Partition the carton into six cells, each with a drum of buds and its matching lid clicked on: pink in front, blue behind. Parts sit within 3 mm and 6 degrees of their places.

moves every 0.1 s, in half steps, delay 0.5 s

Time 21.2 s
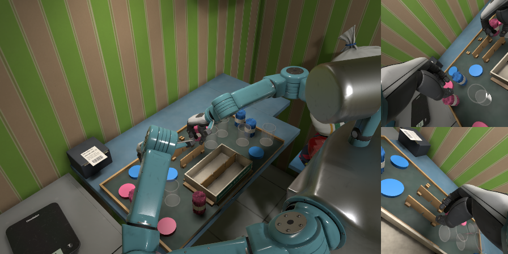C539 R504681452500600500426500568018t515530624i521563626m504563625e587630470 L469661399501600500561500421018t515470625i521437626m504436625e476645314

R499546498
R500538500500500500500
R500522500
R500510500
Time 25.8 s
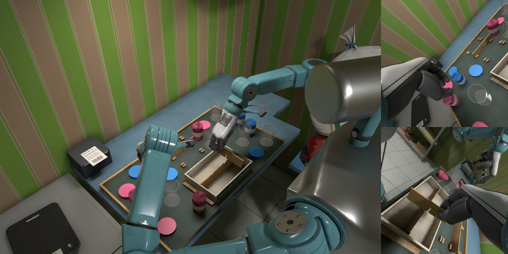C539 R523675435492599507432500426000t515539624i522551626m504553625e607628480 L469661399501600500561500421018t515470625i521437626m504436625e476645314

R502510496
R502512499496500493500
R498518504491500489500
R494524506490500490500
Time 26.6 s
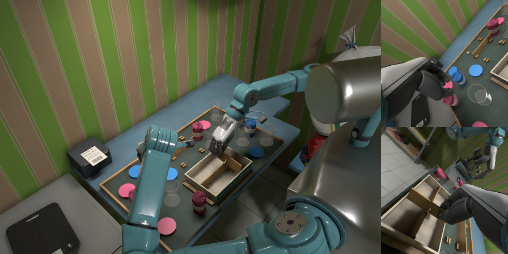C539 R523682435493600498427493432000t515539624i522551626m504553625e609634480 L469661399501600500561500421018t515470625i521437626m504436625e476645314

R500524500t503512496
R500514500
hold
hold
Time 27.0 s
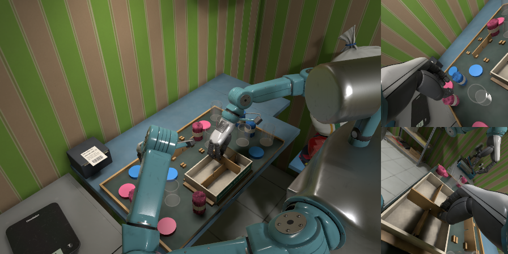C539 R523688436498600493427494432000t515539624i522551626m504553625e608638479 L469661399501600500561500421018t515470625i521437626m504436625e476645314

R500500500t501506498i499495498m500498499 L502492508501498502500
Rt499500500i500499500m500499500 L504484519
Rt500499500i500501500m500501500 L508484534500498500500
Rt500499500i500502500m500502500 L512490549500496500500
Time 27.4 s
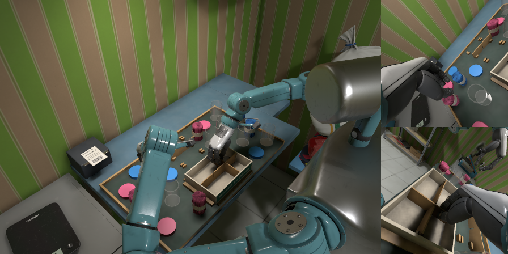C539 R523692436498600493427494432000t516539624i522551626m504553625e608640478 L469661399501600500561500421018t515470625i521437626m504436625e476645314

R501500502t501498500i500503500m500503500 L516496560500494500500
R501496502t500497500i500503500m500503500e501490502 L519502568500492500500
R500478500t500491500i500511500m500509500 L520506570500492500500
R500456500t500486500i500516499m500514500 L520510570501492502500
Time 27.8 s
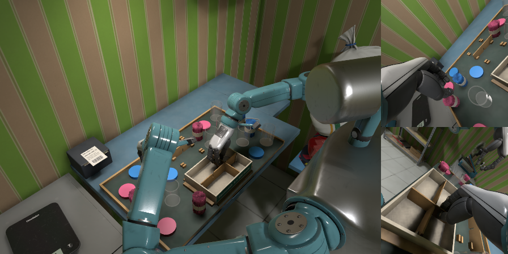C539 R523692436498600493427494432000t515538624i522552626m504554625e608640478 L470659401500600500561500421018t515470625i521437626m504436625e476645319

R505432504500504500500t500483500i500519499m500518500 L518514571501494502500
R514416515500512500500t500481500i500519500m500518501 L518518571500494500500
R531414537502530499500i500515500m500514500 L519522568500494500500
R550424561502546496500e577446520 L518524566501494502500
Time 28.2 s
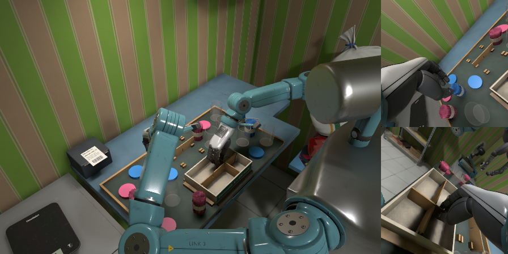C539 R523691436498600493427494432006t516535624i522555626m504557625e608638479 L473658415500600500565500424018t515470625i521437626m504436625e477644334

R558440572502554496500m500504500e588452516 L519528565501494502500
R560458576502556496500e590466508 L517532562501494502500
R560474576502558496500e589476502 L515540558503494501500
R561482573502556496500 L514546552502494499500
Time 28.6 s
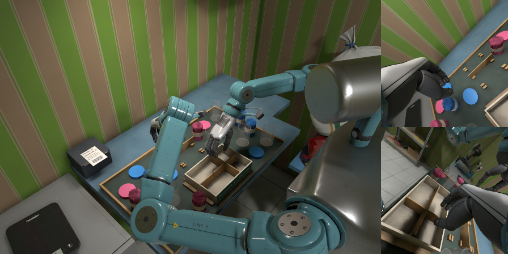C539 R525676438497600494422494437047t516516624i522577625m504577625e613630481 L477662430500600499569499428018t515470625i521437626m504436625e482644348

R554494566502550496500 L510550538500496500500
R544502555503542498500 L507546524
R529514538503528498500 L502536511
R518522522501518497500 L500526504
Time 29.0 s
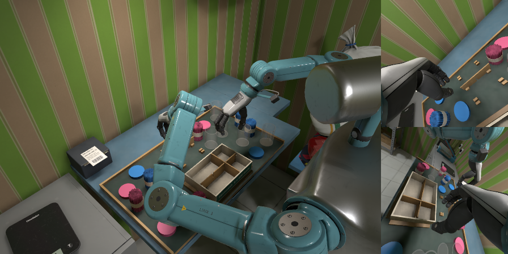C539 R537664454498600497404497473058t515510624i522583625m504583625e632621483 L481668443500600500572500431018t515470625i521437626m504436625e488645359

R509520511 L500518500
R502514503 L500510500500498500500
R500508500
hold
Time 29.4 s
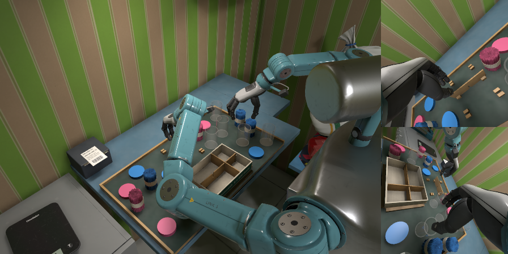C539 R548663467499600500400499507058t515510624i522583625m504583625e644621482 L483678451500600499574500432018t515470625i521437626m504436625e492649363

hold
hold
R499504498502494499500 L502514499
R497506499502488499500 L503530501502502499500
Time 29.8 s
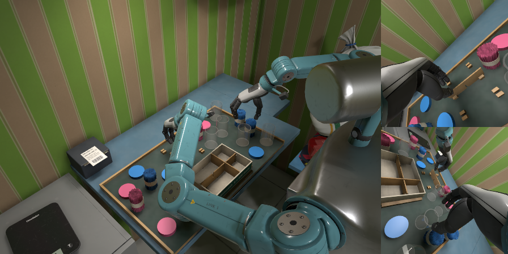C539 R550667470500600500401500513058t515510624i522583625m504583625e645622482 L483681451500600500574500433018t515470625i521437626m504436625e493650363

R497508499500482500500 L501542502
R499510498500480500500 L500544500500500500500
R500512500500484500500 L500536500
R500514500500488500500 L500522500
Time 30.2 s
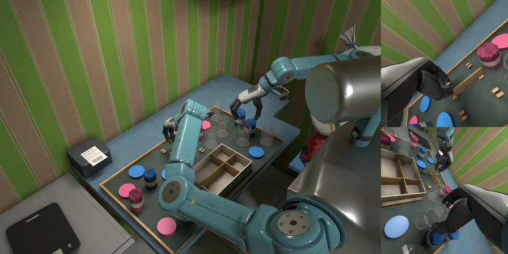C539 R550668469500600500401500511058t515510624i522583625m504583625e645622482 L483682451500600500574500433018t515470625i521437626m504436625e493650363

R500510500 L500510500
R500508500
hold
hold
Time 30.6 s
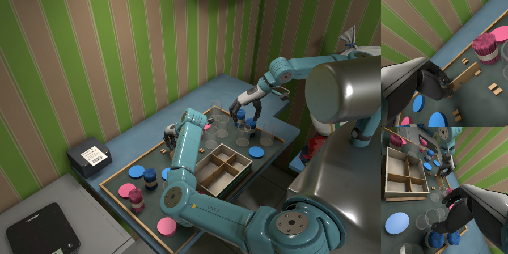C539 R550670469500600501400500498058t515510624i522583625m504583625e645623482 L483691451500600500574500433018t515470625i521437626m504436625e494654362

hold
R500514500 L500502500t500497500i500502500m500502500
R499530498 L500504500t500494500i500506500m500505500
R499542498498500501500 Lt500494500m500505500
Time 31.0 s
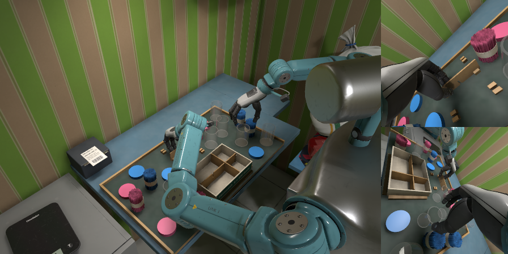C539 R550671469500600501400500495058t515510624i522583625m504583625e645624482 L483692451500600500574500433018t515470625i521437626m504436625e495655362

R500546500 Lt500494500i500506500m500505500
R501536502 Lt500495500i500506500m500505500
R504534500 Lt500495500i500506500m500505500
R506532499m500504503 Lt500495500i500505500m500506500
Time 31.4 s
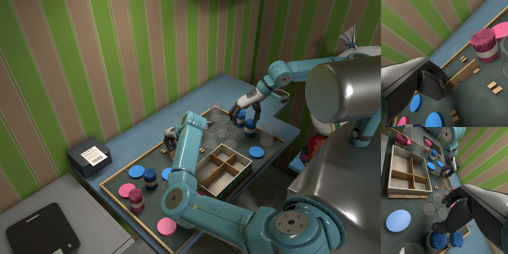C539 R549675469500600501400500496058t515510624i522583625m504583625e645625482 L483693451500600500574500433014t515467625i521439626m504438626e495655362

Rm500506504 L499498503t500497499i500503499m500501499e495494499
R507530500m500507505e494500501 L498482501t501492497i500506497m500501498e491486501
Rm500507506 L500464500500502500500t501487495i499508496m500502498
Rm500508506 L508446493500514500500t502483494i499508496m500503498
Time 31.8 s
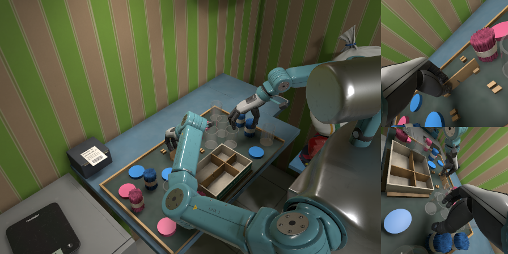C539 R548678469496600501400496495056t515510624i522584625m504580622e645627482 L484692451500600500574500433002t515461625i521446626m504444626e495655362

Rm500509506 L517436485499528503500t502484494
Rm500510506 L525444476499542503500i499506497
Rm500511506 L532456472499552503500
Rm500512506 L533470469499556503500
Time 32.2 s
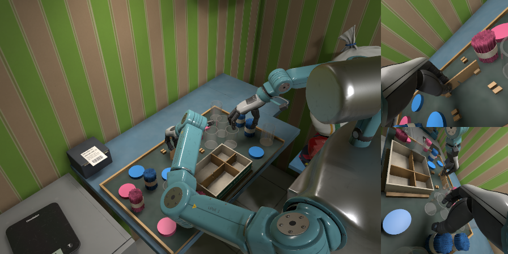C539 R548679469495600501400495495057t515510624i522584625m504580622e646627482 L484690451500600500574500433000t515462625i521448626m504446624e494654362

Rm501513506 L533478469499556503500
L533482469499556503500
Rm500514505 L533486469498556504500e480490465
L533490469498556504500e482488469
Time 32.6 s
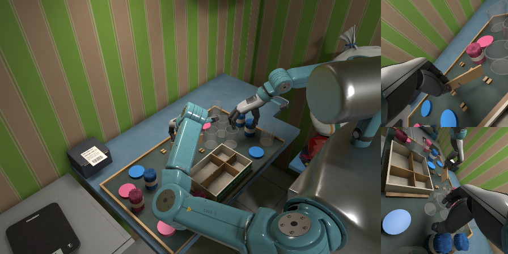C539 R548678469495600502400495495057t515510624i522583625m504580624e646627482 L489676445497600501551502414000t514461625i520450625m504446624e488650356

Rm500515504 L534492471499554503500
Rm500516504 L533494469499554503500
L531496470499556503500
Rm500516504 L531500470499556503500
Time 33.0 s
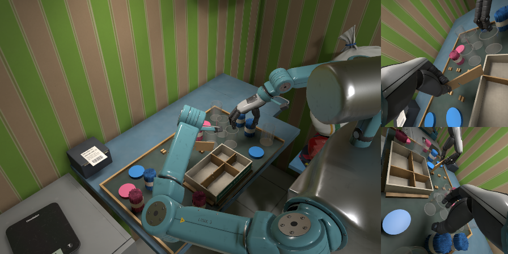C539 R548678469494600502400494495057t515510624i522584625m505580625e646627482 L497672438494600502512503401000t514461625i520450625m504446624e483649347

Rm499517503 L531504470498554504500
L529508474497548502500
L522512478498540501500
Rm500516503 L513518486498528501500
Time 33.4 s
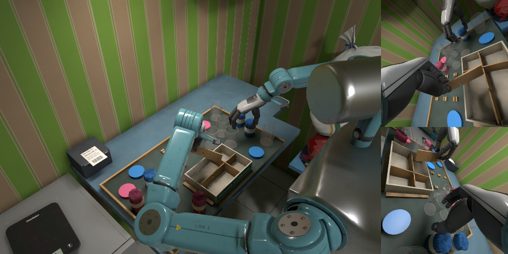C539 R549678469494600502400494495057t515510624i522584625m504581625e646627481 L504670431492600505471502404000t514461625i520450625m504446624e481648342

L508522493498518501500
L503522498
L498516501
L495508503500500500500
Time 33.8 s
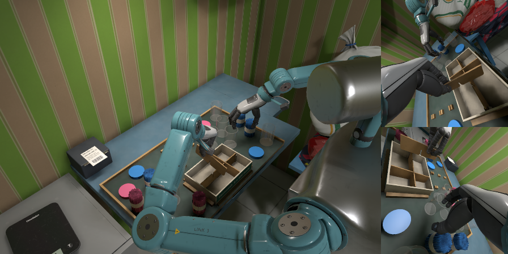C539 R549678469494600502400494495058t515510624i522583625m504583625e646627481 L511671424492599507439501421000t514461625i520450625m504446624e480649340

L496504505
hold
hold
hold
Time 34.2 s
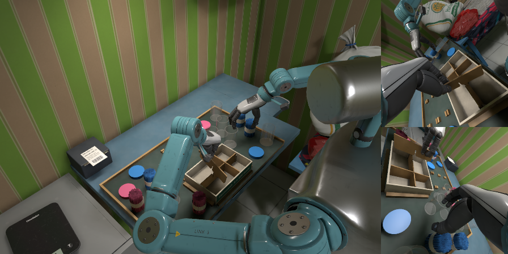C539 R549678469494600502400494496058t515510624i522583625m504583625e646627481 L512675423492599507433500426000t514461625i520450625m504446624e481651339

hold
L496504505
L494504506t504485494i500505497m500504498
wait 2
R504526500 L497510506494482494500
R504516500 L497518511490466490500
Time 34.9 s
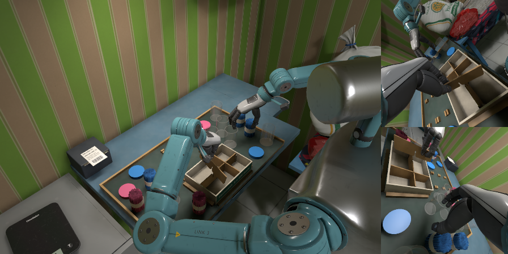C539 R549678469494600502400494496058t515510624i522584625m504583625e646627481 L512675423492599507433500426000t514461625i520450625m504446624e481651339

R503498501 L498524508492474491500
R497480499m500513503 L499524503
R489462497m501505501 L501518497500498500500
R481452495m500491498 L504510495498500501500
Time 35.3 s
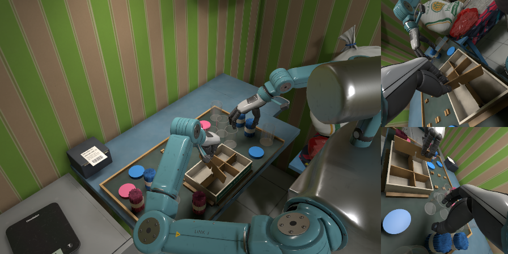C539 R549678469495600502400495496059t515510624i522583625m504584625e647626481 L512676423493600506437500423000t514462624i521450625m504446624e481651339

R465464492m500487497 L502512499494500494500
R451482491m500488497 L496520505491500489500
R451498491 L493526504491500489500
R460506491 L495528503493500492500
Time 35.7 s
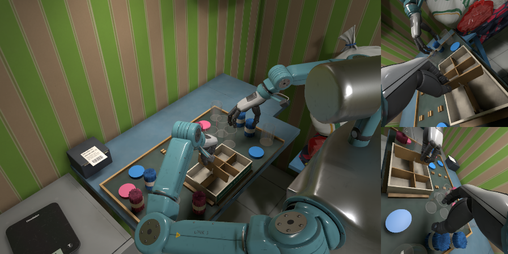C539 R548673469499600500400499496066t515510624i522584625m504598628e645625482 L512680424497600502446499416000t514462624i521450625m504446624e482653339

R475512493m500499500 L499532503495500496500
R487516498 L499534503
R496514500e496498500 L500532500
R500508500 L500524500
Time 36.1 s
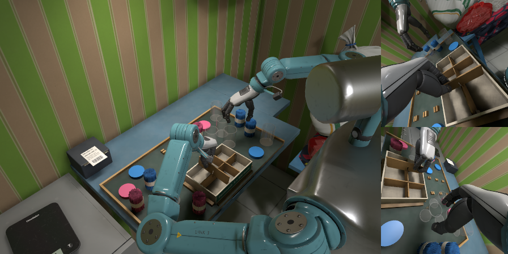C539 R540668467500600500400500495059t515510624i522584625m504584625e635623483 L512684424503600496446498416000t514462624i521450625m504446624e483655340

hold
L500504500
hold
hold
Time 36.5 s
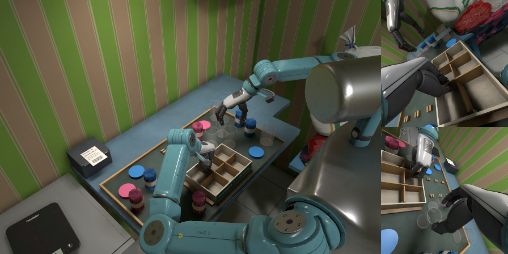C539 R536671466500600500400500496058t515510624i522584625m504584625e631624483 L512691425504600494446497416000t514462624i521450625m504446624e484657340

hold
R500500500500496500500 Lt503488497i500503499
R498500501500490500500 L500502500t501496499i500501500m500501500
R498500501500486500500 Lt500501500i500499500m500499500
R500500500500482500500 Li500499501m500498500
R500498500500478500500 L499502498t500502500i500498501m500498500
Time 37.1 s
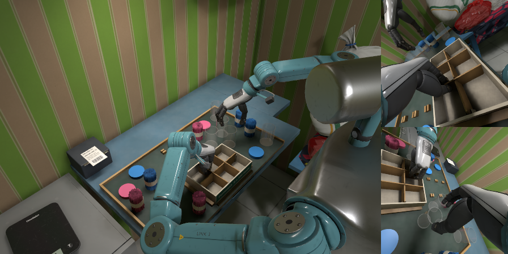C539 R536671466500600500400500496058t515510624i522584625m504584625e631623483 L511692425504600494446498416000t514462624i521450625m504446624e484658340

R497498499500474500500 L499498498i500497501m500497500
R497498499500474500500 L500480500t501505499i500493500m500494500
R500500500500474500500 L498460501t501510500i500484500m500488501
R500500500502474499500 L493436500501498502500t501515500i500481499m500484501
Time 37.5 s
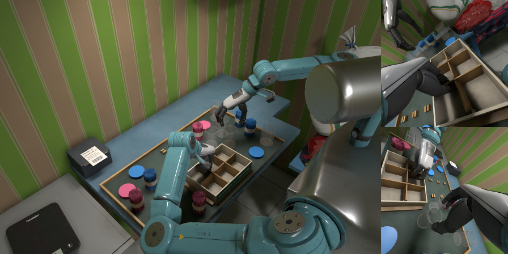C539 R536671466500600500401500486058t515510624i522584625m504584625e631624484 L511692425504600494446497416002t514464625i521449626m504445624e484658340

R500500500502474499500 L479422496501492502500t500517500i500480499m500482501
R500500500500474500500 L446424487501480502500t500514500i500485499m500485500e477454484
R500500500500474500500 L416436482501470502500m500492500
R497498499499474498500 L396450477502464503500
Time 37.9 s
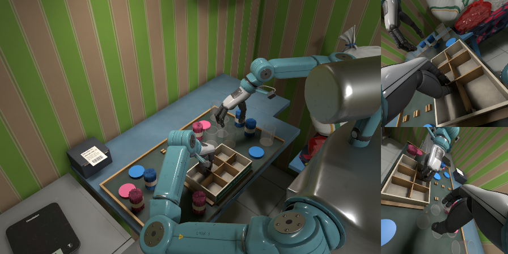C539 R536671466500600500406500467058t515510624i522584625m504584625e629625483 L511688425504600494446497416013t515468624i521442626m504439624e483656340

R497500499499474498500 L389466477502460503500
R498500501500474500500 L385478477502458503500
R500498500500476500500 L386488476502458503500
R500500500500478500500 L399498478503464505500
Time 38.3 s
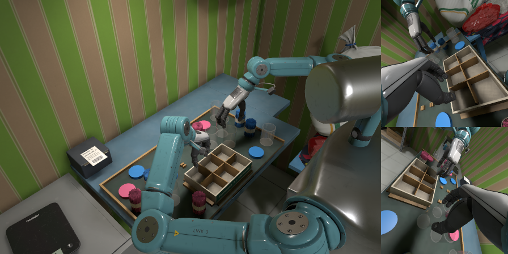C539 R536670466500600501414500449058t515510624i522584625m504584625e627626483 L501672422503600496458498409050t515485625i521421625m504420625e479648337

R500500500500482500500 L417510481503470505500
R500504500500488500500 L445520488502480503500
R500506500502494499500 L469524495501488502500
R501508502 L486520499
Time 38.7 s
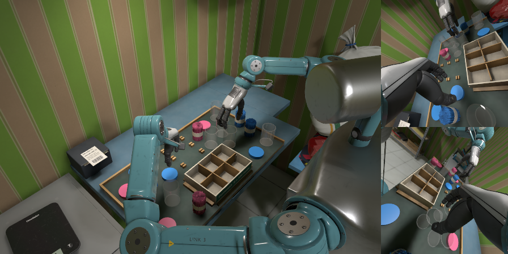C539 R536670466500600500425500434058t515510624i522584625m504584625e623627483 L476666417502600498487498401052t515487625i521420625m504420625e476644328

R500506500 L496514500500498500500
R500504500500500500500
L502502499
hold
